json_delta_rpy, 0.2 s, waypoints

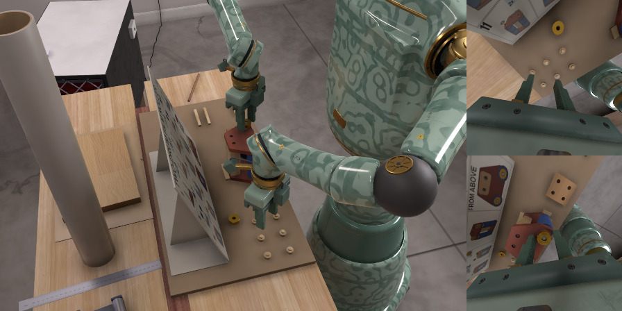R 355 -113 147, 0 0 -100, -82 -57 0, 36. L 412 174 114, 0 1 -100, -82 -57 0, 40. Base. Camera 679 791 959, -21 -68 -70, -94 33 -3

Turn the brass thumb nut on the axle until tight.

{"right": {"position": {"x": -0.5, "y": 0.4, "z": 0.6}, "rotation": {"roll": 0.0, "pitch": 0.0, "yaw": 28.5}}, "left": {"position": {"x": -0.1, "y": 0.0, "z": 0.1}}}
